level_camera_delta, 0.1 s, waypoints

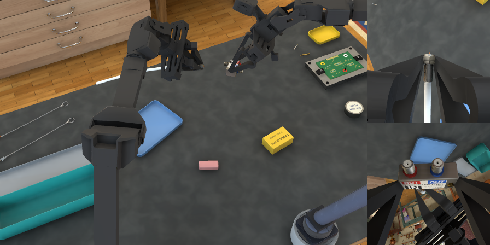R 94 777 819, -68 74 -2, -26 -27 -93, 54. L 7 818 853, 58 79 21, -16 36 -92, 10. Camera 1007, -3 77 63, 100 4 0

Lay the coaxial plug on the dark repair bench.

R526478510515497504490 L518508498491484501490
